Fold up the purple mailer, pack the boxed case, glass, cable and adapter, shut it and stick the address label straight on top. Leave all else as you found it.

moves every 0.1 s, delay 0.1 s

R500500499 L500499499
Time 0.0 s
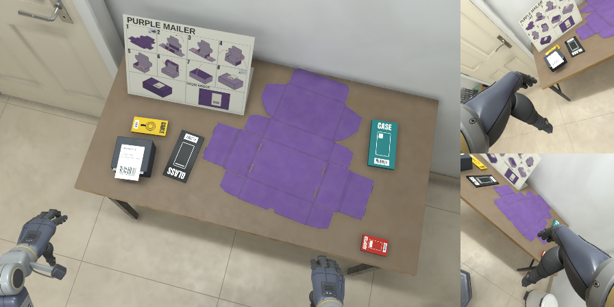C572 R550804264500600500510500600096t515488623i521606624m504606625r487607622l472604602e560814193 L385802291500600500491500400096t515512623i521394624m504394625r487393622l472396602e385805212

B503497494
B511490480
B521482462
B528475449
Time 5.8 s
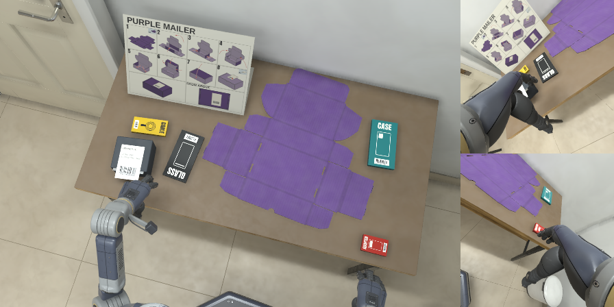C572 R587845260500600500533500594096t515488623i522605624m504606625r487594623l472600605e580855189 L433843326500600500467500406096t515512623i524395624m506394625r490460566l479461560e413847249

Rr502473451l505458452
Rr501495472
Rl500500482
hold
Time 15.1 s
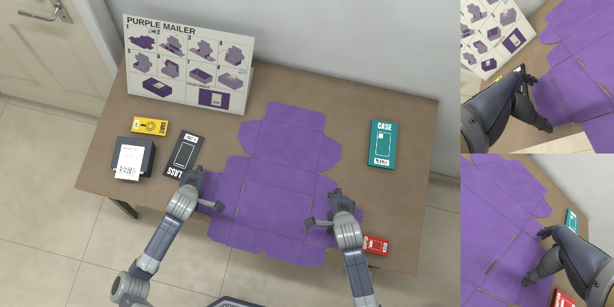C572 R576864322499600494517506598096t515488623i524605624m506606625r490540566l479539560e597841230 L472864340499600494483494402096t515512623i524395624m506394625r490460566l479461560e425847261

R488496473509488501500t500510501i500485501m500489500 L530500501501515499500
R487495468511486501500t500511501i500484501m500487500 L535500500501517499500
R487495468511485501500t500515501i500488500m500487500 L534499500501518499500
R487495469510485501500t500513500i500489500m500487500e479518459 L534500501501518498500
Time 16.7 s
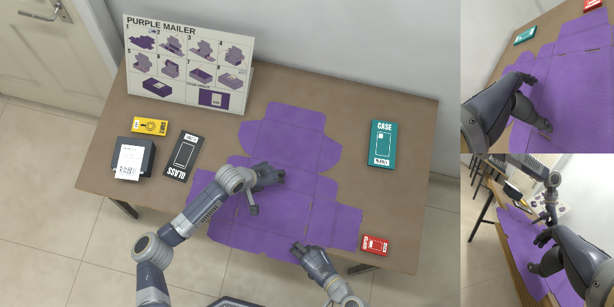C572 R548860286471588537447453570045t515517625i523577625m506577625r490540566l478539560e530857202 L527866344502600500408502460096t515512623i524395624m506394625r490460566l479461560e442832286

R466505497505483505500e499500497 L520510500501511499500
R468504497505485504500 L509518499501505500500
R480502497503491503500 L503519499
L500516499500500499500
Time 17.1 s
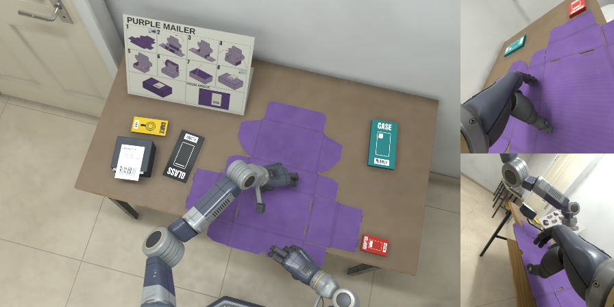C572 R533862285457583535435445553047t515516625i524578625m506578626r490540566l478539560e528856201 L535871344503600501404503473096t515512623i524394624m506393625r490460566l479461560e450829289

R500500499 L499512499
R501501500500500500500
R501501501 Lt500497501
hold
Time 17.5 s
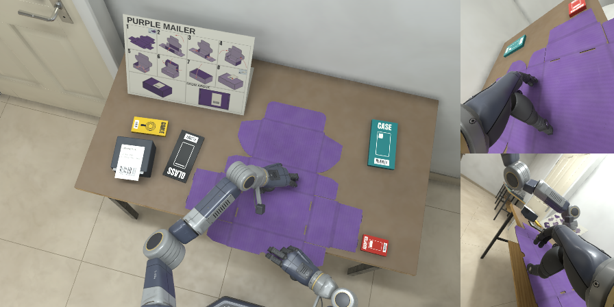C572 R533862285456583535435444552047t515516625i524578625m506578626r490540566l478539560e529856200 L535872345504600502404504473096t515515622i524394624m507395625r490460566l479461560e451830288

Lt500496502m499498501
Lt500495502m499497501
R500500501
Lt500495502
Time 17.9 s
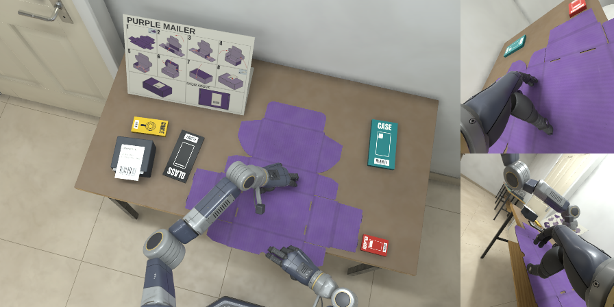C572 R533862285456583535435444552047t515516625i524578625m506578626r490540566l478539560e529856200 L535872345504600502404505473096t515514622i524394624m507395625r490460566l479461560e451830288

Lt500495502m499497500
Lt500494502m499496500
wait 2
Lt500493502
Re509503494
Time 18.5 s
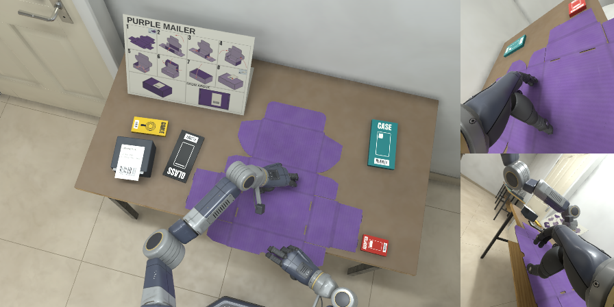C572 R533862285456583535435444552047t515516625i524578625m506578626r490540566l478539560e529856200 L535872345504600502404504473096t515514622i524394624m507394625r490460566l479461560e451830288

Re515505490
Lt500492502
hold
Lm498497500
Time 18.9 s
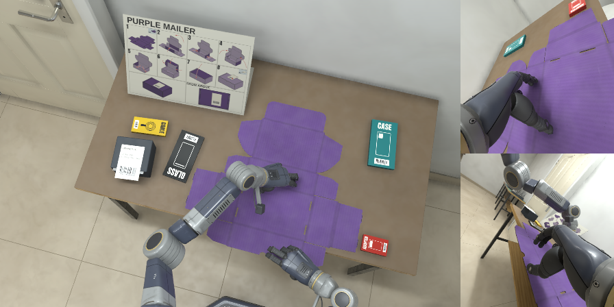C572 R533862285456583535435444552047t515516625i524578625m506578626r490540566l478539560e533857198 L535872345504600502404504473096t515514622i524394624m507393625r490460566l479461560e451830288

hold
Lt499491503
hold
hold
R500519500501500501500 Lt500490503m499499501
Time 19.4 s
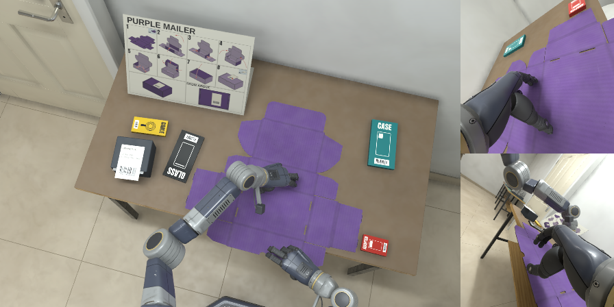C572 R533862285456583535435444552047t515516625i524578625m506578626r490540566l478539560e533857198 L535872345504600502404504473096t515513623i524394624m506392625r490460566l479461560e451830288

R500535502
R502528511 Lm500499501
R506512520500501500500
R507498520497504497500 Lm500501500
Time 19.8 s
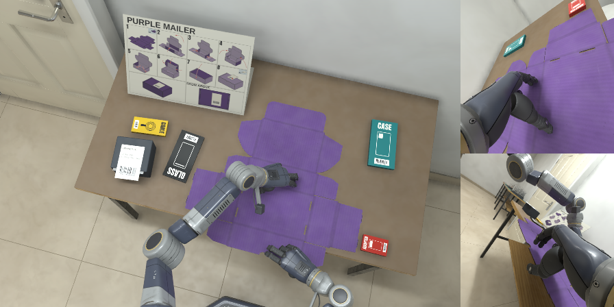C572 R533873288456582536436443551047t515516625i524578625m506578626r490540566l478539560e532857198 L535872345504600502404504473096t515513623i524394624m506392625r490460566l479461560e451830288

R505487516494506493500 Lm500501500
R501482513492506491500t496504500
R499482510490507489500t494507500 Lm501503501
R499482510489507489500t493509499e585494511 Lm502504501
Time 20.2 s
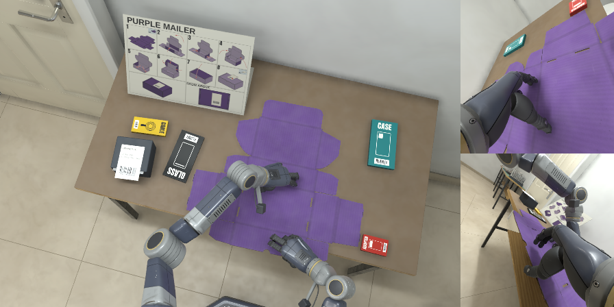C572 R535868294468590529435457562054t520509625i524578625m506578626r490540566l478539560e550860197 L536872345503600502404503473096t513512623i524394624m505390625r490460566l479461560e451830289

R499482513489507489500t493511499 L498512497t504492503m502504501
R500483518489508489500t493511499 Lm502504501
R501485521489508489500t494512499 Lt506492503m502504501
R502487525488509490500t494512499 Lt506492503
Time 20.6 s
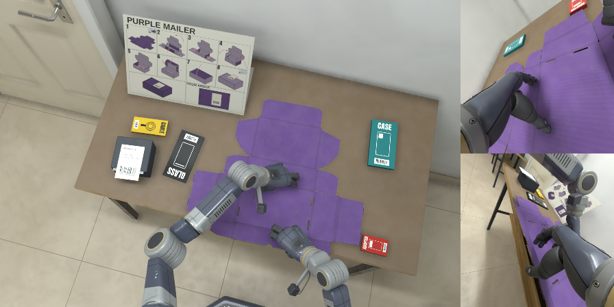C572 R536862299487598514437481575051t515512624i524578625m506578626r490540566l478539560e582855208 L536872345503600502404503473096t512512623i524394624m506392625r490460566l479461560e452829289

R505489529489509492500t496511499 Lt506492503m501505501
R507492533493509494500 Lt506492502m501506501
R509496535496508497500t498507499 Lt507493502
R509503535498505499500t499506499
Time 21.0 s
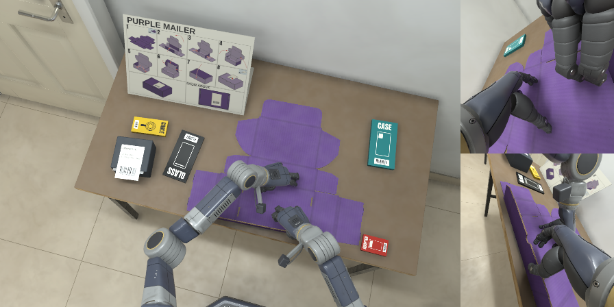C572 R539859312499600501447499585045t513518624i524578625m506578626r490540566l478539560e592844231 L536872345503600502404504473096t513511623i524394624m507392625r490460566l479461560e451830289

R508509530 Lm500507501
R505507518t499505499 Lt507493502
Lt508494502m500508501
Rt498504500 Lt508495502
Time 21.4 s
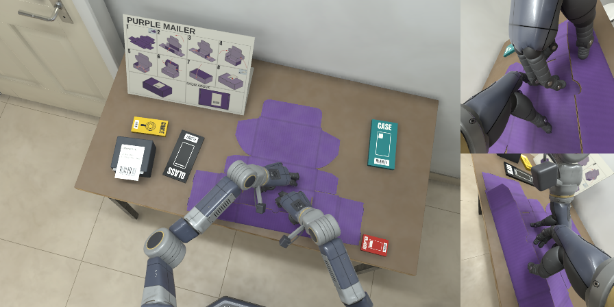C572 R542862322500600499449501586044t515518624i524578625m506578626r490540566l478539560e592839238 L536872345503600502404504474096t514511622i524394624m507392625r490460566l479461560e451830289

Rt498503500 Lt506497501m500508502
Lt508499500
Rt498502500 Lt506499500
Lt508499500m500507502
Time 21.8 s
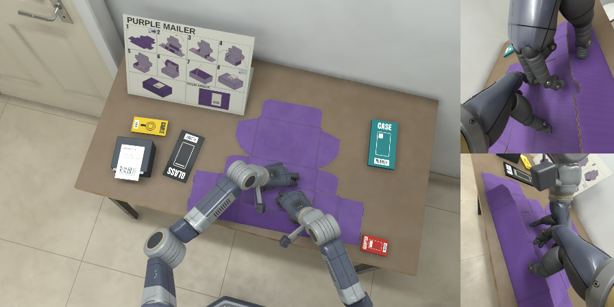C572 R542861322500600499449500586044t515518624i524578625m506578626r490540566l478539560e592839238 L536872345504600502404504474096t514512622i524394624m507393625r490460566l479461560e451830289

Rt498501500 Lt507498501m500507502
R500496495t498496500i500505501m500505500 Lm500507502
R499482480501497500500t498485500i500513501m500513500e508500493 Lt504497501
R502472467502494501500t498473499i500520500m500521500e512500486 Lt500496501
R510471462502490501500t499471497i500523498m500523500 Lt504497501
